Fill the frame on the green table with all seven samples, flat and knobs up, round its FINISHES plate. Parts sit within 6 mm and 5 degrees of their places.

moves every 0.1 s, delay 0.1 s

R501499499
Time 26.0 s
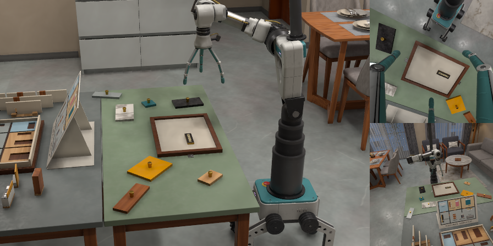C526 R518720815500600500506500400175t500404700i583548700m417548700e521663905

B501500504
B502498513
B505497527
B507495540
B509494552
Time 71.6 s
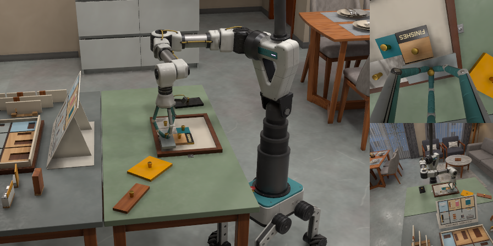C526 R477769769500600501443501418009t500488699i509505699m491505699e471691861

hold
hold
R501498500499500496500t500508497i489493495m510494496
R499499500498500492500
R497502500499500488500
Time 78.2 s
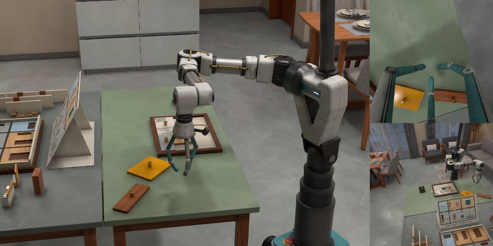C526 R496759678498600498429497429035t500476699i521512700m479512699e507686770

B503511498
hold
hold
hold
hold
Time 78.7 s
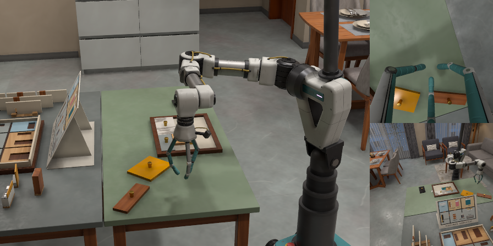C526 R496759675498600498429497430035t500476699i521512700m479512699e508686768

hold
hold
hold
hold
hold
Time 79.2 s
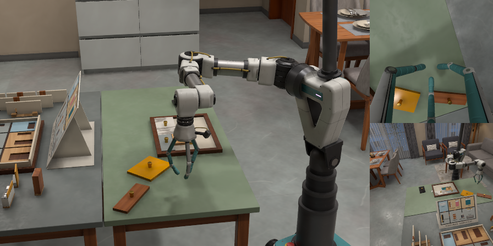C526 R497759675498600498429497430035t500476699i521512700m479512699e508686766

R493501498
R483501496
R467502493
R454503491501500500500
R444504489501500499500
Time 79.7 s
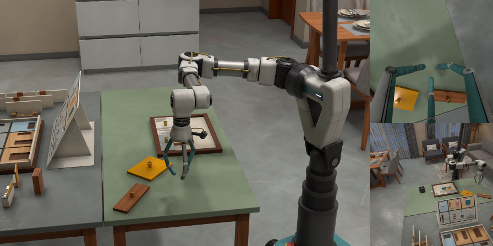C526 R490759673498600498429497430035t500476699i521512700m479512699e508686764

R438505487e499507469
R434505487e499507461
R433505487e501507456
R436507487501500500500e505510448
R442510489e507512444
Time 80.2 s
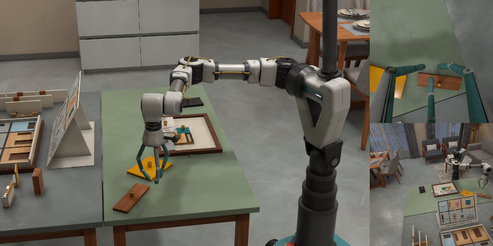C526 R464761668500600499429500430035t500476699i521512700m479512699e508688749

R457514491
R472517495
R486513497
R495508499
hold
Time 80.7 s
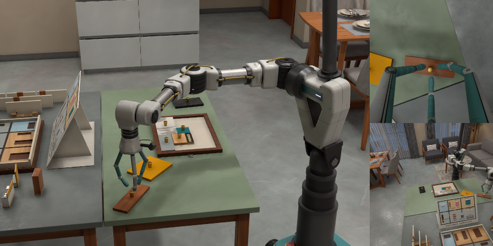C526 R449766665500600500429501430035t500476699i521512700m479512699e510691736

R502501500
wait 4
R503500500
R504501500
hold
hold
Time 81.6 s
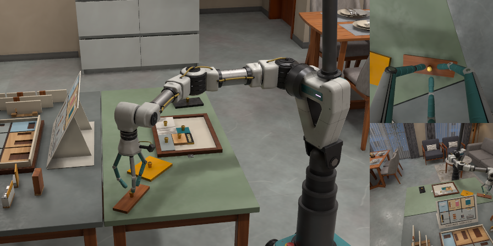C526 R449767665500600500429500430035t500476699i521512700m479512699e510691737

hold
R501509503
R499517506
R499524506
R500525504
R502519502
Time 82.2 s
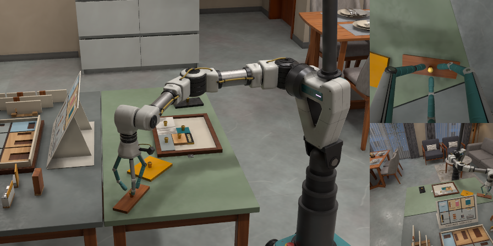C526 R448772666500600500429500430035t500476699i521512700m479512699e510694737

hold
hold
hold
hold
Rt500502500i497498500m502499500
Rt500508500i492496500m507496500
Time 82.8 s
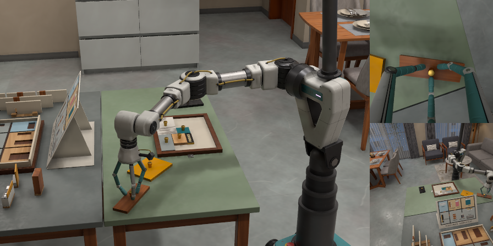C526 R448776667500600500429500430035t500476699i521512700m479512699e510696737

Rt500511500i490494500m510494500
Rt500501500i497498499m503499500
Rt500506498i492495497m508496497
Rt500504500i498499500m502499500
Rt500503499i496498499m504498499
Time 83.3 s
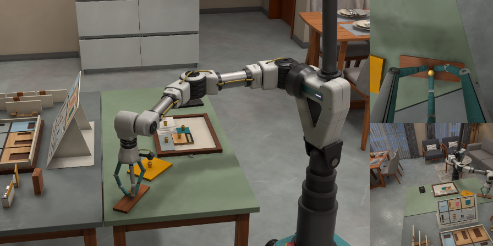C526 R448776667500600500429500430013t500486698i511506698m489506698e510696737

Rt500504498i492496497m508495497
R503498500t500508497i487492495m513492495
R503490500i489493495m512493495
R504479502m511494496
R508466510500502500500i489495496e498486508
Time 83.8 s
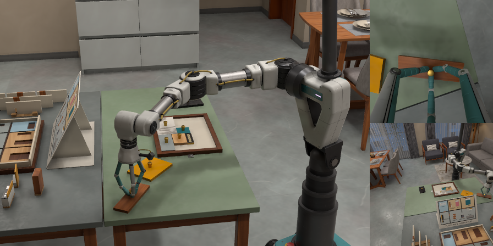C526 R448775667500600500429500430009t500487698i509505698m490505698e510695738

R515459520500505500500
R524465536500510500500
R534476549500515500500
R540489558500518499500e499498576
R542495562500519499500e504500578
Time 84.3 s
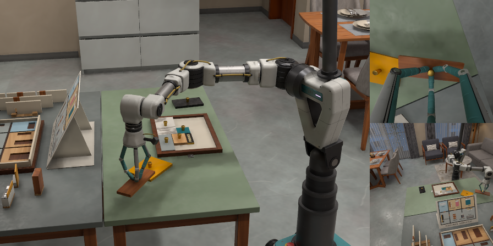C526 R455762678499600500422499438009t500488698i509505698m490505698e507688759

R543498563500520499500e509503576
R544500563500520499500e513504573
R543500562500520499500e517504569
R543500562500520499500
R543500562500520499500
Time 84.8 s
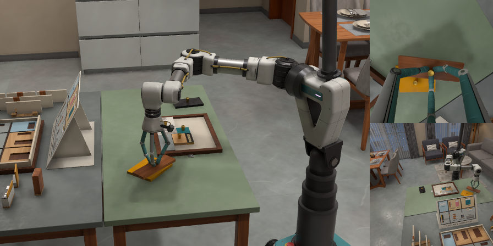C526 R471762703499600499408499461009t500488698i509505698m490505698e512688790

R543500562501520499500
R543500562501520499500
R543500562501520499500
R543500562500520499500
R543500563500520499500i490493496m512495496
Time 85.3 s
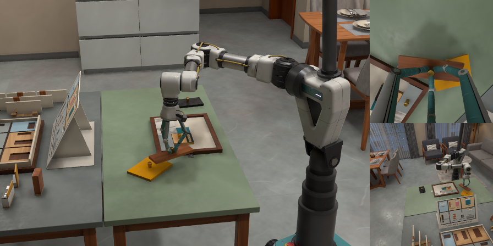C526 R487762729499600500401499488009t500488698i509505698m490505698e526690816

R543500562500520499500
R543501561501520499500
R541505558501519499500
R538510553501517499500i488495495m510493496
R529517540500512499500
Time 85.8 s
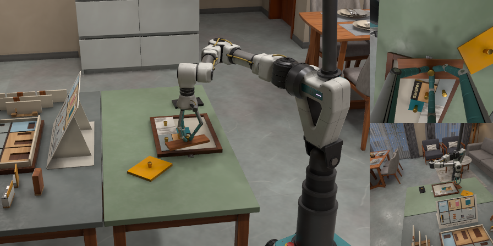C526 R502763754500600500401500515009t500488698i510504698m492506698e547693837

R519520526
R511517513
R505510505501501500500
hold
hold
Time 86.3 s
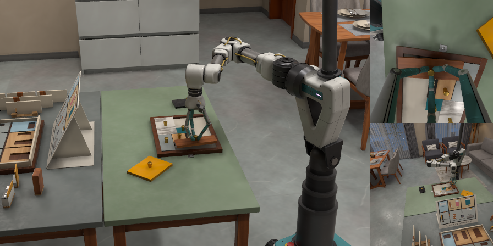C526 R508769763500600500403500523009t500488698i509505698m491506698e555694843

hold
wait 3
R501499498
hold
hold
hold
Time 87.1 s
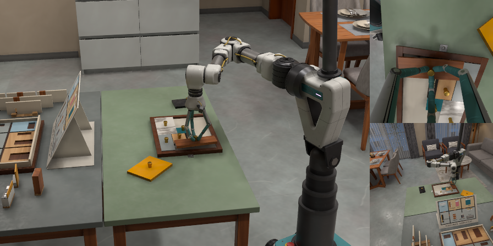C526 R508769763500600500403500524009t500488698i509505698m491506698e555694842

R501501497506503502500
R501502495512506504500
R501504493516505505500
R501506492516504504500
R502507494512502503500
R502507496
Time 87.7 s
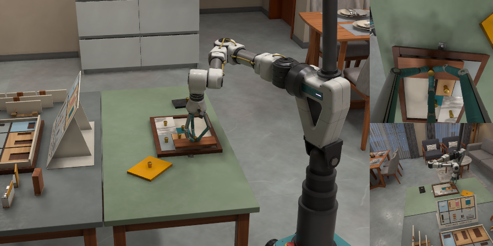C526 R508770762496599516404491528009t500488698i509505698m491506698e544695835

R503506496
R502504496500500500500
R502503498495500499500
R501504501490500498500
R501504504486500498500t500506498m511492495
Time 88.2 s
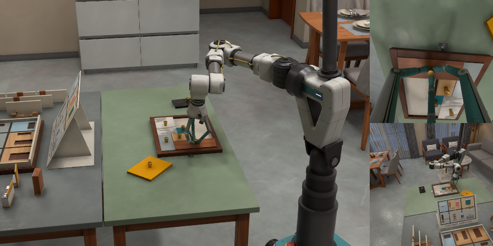C526 R508772762496598518405491528009t500488698i509505698m491506699e544695835

R501504505485500498500
R501504503488500499500
hold
R502502499
hold
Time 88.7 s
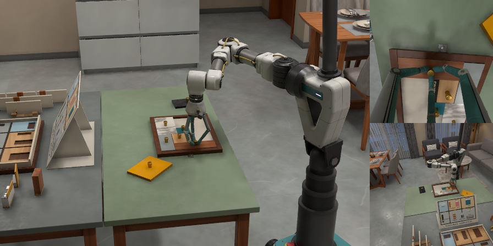C526 R508774762498600502404497529009t500488698i509505698m491505698e553694842

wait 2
Rt500503499i495497498m506496498
Rt500499500i500499500m500500501
Ri501500500m499500500
Rt500498500i501501500m499501500
Rt500498500i502501500m499501499
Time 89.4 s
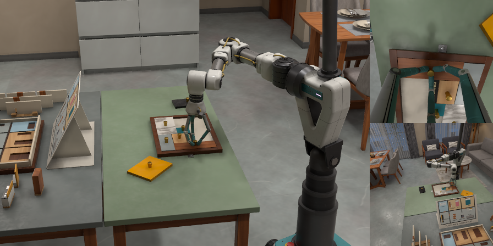C526 R508774762498600501404497529014t500486698i510506698m488507699e554694842

Rt500497500i502502500m498501499
Rt500492501i509505501m491505500
Ri509505501
Rt500495501m494503501
Rt500498500i503502500
R501495499
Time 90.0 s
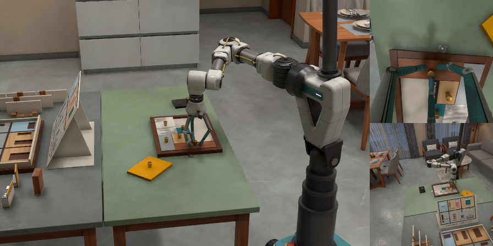C526 R508774762498600502404497529033t500477699i520511699m479512699e554694842

R501487499t500499500
R497476495500499500500
R490467488500496500500
R478468477500492499500
R466476466500487499500e458495471
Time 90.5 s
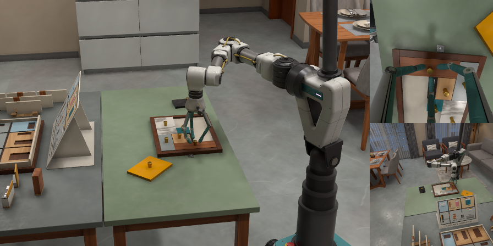C526 R506767760498600501404497527035t500476699i520512699m479512700e550693839

R457486458500483499500e450493461
R452493454500480499500
R450497452500479500500
R449499452500479500500
R450500451500479500500
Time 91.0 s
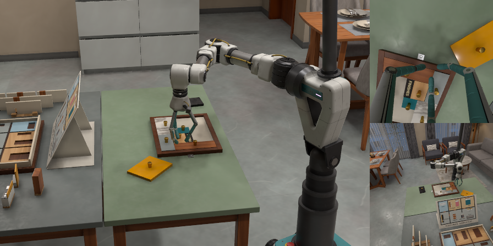C526 R488762744499600501400499503035t500476699i520512699m479512700e531691822

R449500451499479500500e461497447
R451502452499479500500
R454504455499480500500
R462509462499484500500
R472514472
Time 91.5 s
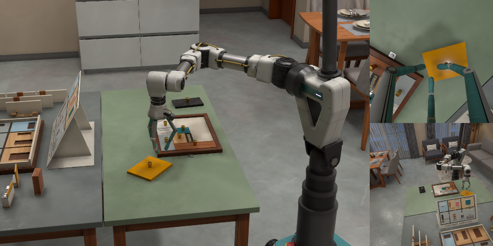C526 R468763725501600501403501475035t500476699i520512699m479512700e517689801

R483515483500495501500
hold
hold
hold
hold
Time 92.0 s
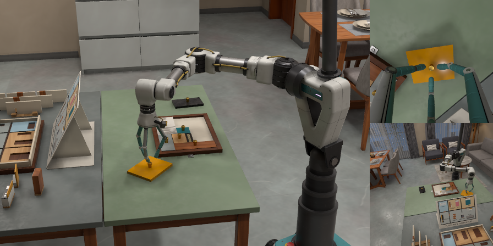C526 R462767719500600501405500469035t500476699i520512699m479512700e514691796

hold
hold
hold
R503500500
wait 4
R501510499
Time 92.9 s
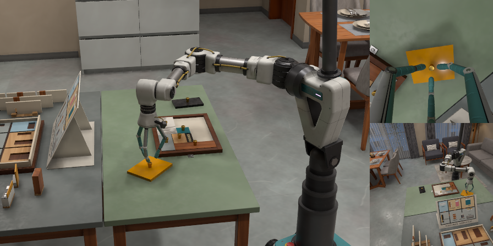C526 R462767720500600500405500469035t500476699i520512699m479512700e515691796

R500519500499500500500
R501525500
R501524500
R502517500
R502510499500500500500
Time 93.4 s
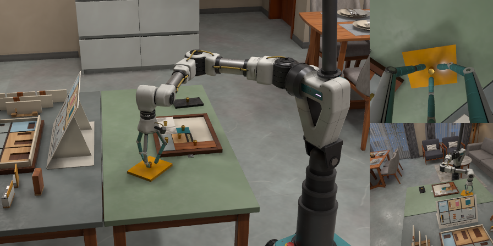C526 R462775720500600500405500469035t500476699i520512699m479512700e515694796

hold
hold
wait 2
Rt500505500i496498500m505497500
Rt500510500i491495500m510495500
Rt500511500i490494500m510495500
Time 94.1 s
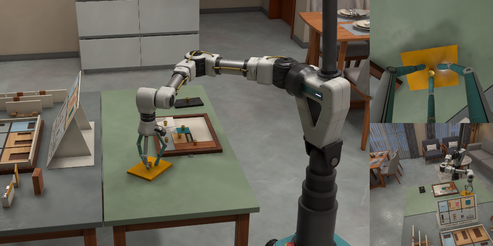C526 R462776720500600500405500469029t500479699i518511699m482510700e515695796

Rt500504499i495497499m506497498
Rt500501500i499500500m501499500
Rt500501500i499499500m502498499
Rt500506499i493496498m507496498
Rt500505499i494496498
R502494500i494497498
R502485500t500505498i493496497m508495497e499495498
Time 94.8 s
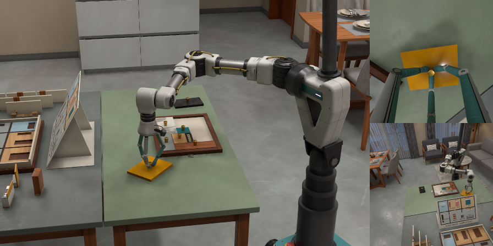C526 R462776720500600500405500469011t500488699i510506699m490506699e515695796

R503473504500501500500t500506498i491495497m509495497e501490502
R507462513500503500500
R514460528500506500500t500507498i490494496m510494496
R521469545500510500500t500508497i489494495m512493495
R526481557500513500500t500509497i488493495m513492495
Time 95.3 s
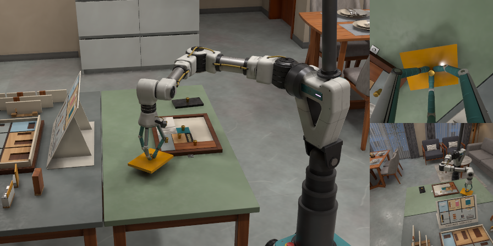C526 R464765725500600500404500472010t500489699i510506699m490506699e518690804

R529491564500515500500i488494495
R530496566501516499500
R531499567501516499500
R531499567501517499500
R531500567500517500500
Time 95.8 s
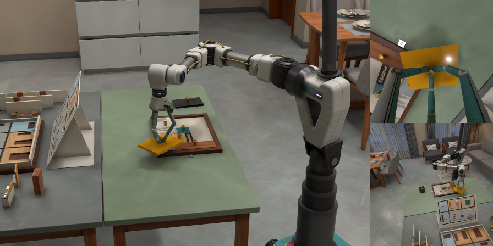C526 R474761751500600500400500493009t500489699i510506699m490505699e534691826

R531499567500517500500
R531499567500516500500
R530499567501516499500
R530499566501516499500
R530499566501517499500e552507528
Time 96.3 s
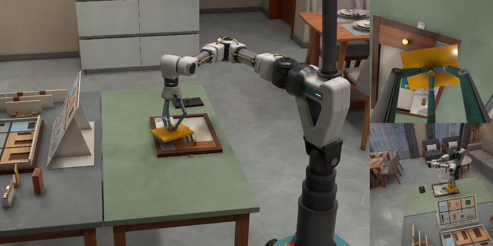C526 R485761778500600500401500516009t500489699i510506699m490505699e556693843

R530499567500517500500e554509525
R531499567500517500500e554509521
R531500567500516500500e552508517
R530503565501516500500e548506513
R528508561501515500500e544506510
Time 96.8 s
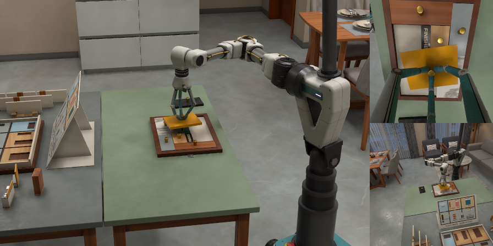C526 R496761805500600499407500538009t500489699i510506699m490505699e580697853

R523513551501512500500
R517519536
R511519520
hold
R503506502
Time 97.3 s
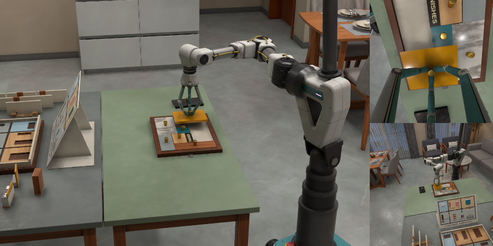C526 R503768822500600500413500549009t500489699i510506699m490505699e592698855

R502501500
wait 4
R501499498
hold
hold
hold
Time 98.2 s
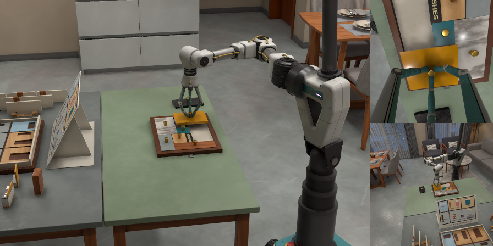C526 R503768822500600500413500549009t500489699i510506699m490505699e592698855

R501500498498500500500
R501501498497500501500
R501504499495500500500
R501506500494500500500
R501507501
R501507501497500500500
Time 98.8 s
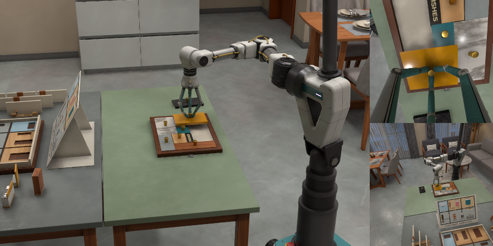C526 R503770822500600495413502549009t500489699i510506699m490505699e594698855

R501505501
R502503502
R502502501502500501500
R502503499505500501500
R502504496507500501500
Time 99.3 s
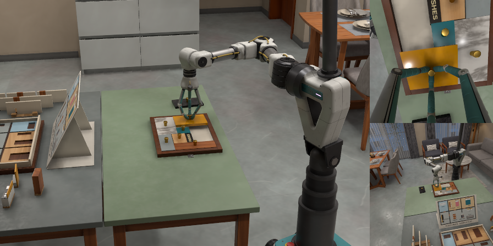C526 R503772823500600494413502549009t500489699i509506699m490505699e594698855

R501505495508500501500
R502504496
R502503498
hold
hold
